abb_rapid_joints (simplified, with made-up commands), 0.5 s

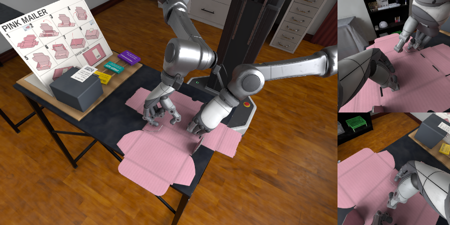R joints 44 7 -48 63 19 -81 126, 714 -21 767, 11 47 -87, 36 -84 -41, 24, tips 15 23 122, 17 80 124, 7 47 80, -11 44 71. L joints 38 31 -69 85 20 -41 86, 646 44 741, -7 -42 -90, -100 1 7, 2, tips 17 -35 118, 20 -60 119, 7 -46 79, -11 -44 70. Torso joints 780. Base. Camera 1060 160 1308, -57 -28 -78, -52 85 7
T_ROB_R: MoveAbsJ [44.1,7.1,-48.0,62.9,19.1,-81.2,125.8], v10, fine, tool0;
T_ROB_R: g_MoveTo 23.8;
T_ROB_R: Set_thumb [15.2,23.4,122.4];
T_ROB_R: Set_index [16.6,80.0,123.9];
T_ROB_R: Set_middle [7.1,46.9,80.4];
T_ROB_R: Set_ring [-11.2,43.8,70.9];
T_ROB_L: MoveAbsJ [37.7,30.9,-69.0,84.8,19.8,-40.6,85.8], v10, fine, tool0;
T_ROB_L: g_MoveTo 2.2;
T_ROB_L: Set_thumb [17.5,-35.0,118.4];
T_ROB_L: Set_index [19.9,-60.4,118.7];
T_ROB_L: Set_middle [6.8,-46.5,78.6];
T_ROB_L: Set_ring [-10.8,-44.0,70.2];
Set_torso [780.0];
Set_base [0.0,0.0,0.0];

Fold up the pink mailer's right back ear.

T_ROB_R: MoveAbsJ [44.3,6.8,-48.0,62.0,19.3,-80.6,125.6], v10, fine, tool0;
T_ROB_R: g_MoveTo 23.3;
T_ROB_R: Set_thumb [15.7,23.2,122.4];
T_ROB_R: Set_index [16.6,79.0,123.9];
T_ROB_R: Set_middle [7.1,46.9,79.9];
T_ROB_R: Set_ring [-11.2,43.1,70.6];
T_ROB_L: MoveAbsJ [37.0,29.9,-69.2,82.4,19.1,-39.0,85.7], v20, fine, tool0;
T_ROB_L: g_MoveTo 10.8;
T_ROB_L: Set_thumb [16.5,-31.3,122.3];
T_ROB_L: Set_index [17.9,-69.6,123.4];
T_ROB_L: Set_middle [6.6,-46.8,78.3];
T_ROB_L: Set_ring [-10.8,-44.0,70.3];
Set_torso [778.7];
Set_base [0.0,-0.1,0.0];
